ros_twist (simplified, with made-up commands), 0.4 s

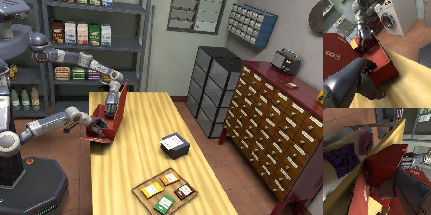R 556 -90 847, 76 -3 -65, -16 96 -24, 0, tips 22 40 124, 19 52 126, 5 47 122, -11 45 120, -27 49 110. L 532 128 853, 0 -5 -100, 0 100 -5, 64, tips 15 -8 125, 21 -86 125, 4 -87 126, -13 -86 122, -27 -88 109. Base. Camera 809 -1178 1727, 3 86 -51, 99 5 15

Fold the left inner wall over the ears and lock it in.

right_twist: {linear: {x: 0.000, y: 0.000, z: 0.000}, angular: {x: 0.00, y: 0.00, z: 0.00}}
right_gripper: {position: 0.000}
right_thumb: {thumb_x: 0.000, thumb_y: 0.000, thumb_z: 0.000}
right_index: {index_x: 0.000, index_y: 0.000, index_z: 0.000}
right_middle: {middle_x: 0.000, middle_y: 0.000, middle_z: 0.000}
right_ring: {ring_x: 0.000, ring_y: 0.000, ring_z: 0.000}
right_little: {little_x: 0.000, little_y: 0.000, little_z: 0.000}
left_twist: {linear: {x: -0.002, y: -0.050, z: -0.011}, angular: {x: 0.00, y: 0.00, z: 0.00}}
left_gripper: {position: 0.056}
left_thumb: {thumb_x: 0.000, thumb_y: -0.011, thumb_z: 0.001}
left_index: {index_x: 0.000, index_y: -0.008, index_z: 0.000}
left_middle: {middle_x: 0.000, middle_y: -0.003, middle_z: -0.003}
left_ring: {ring_x: 0.000, ring_y: 0.012, ring_z: 0.000}
left_little: {little_x: 0.001, little_y: 0.011, little_z: 0.001}
cmd_vel: {linear: {x: 0.000, y: 0.000}, angular: {z: 0.000}}
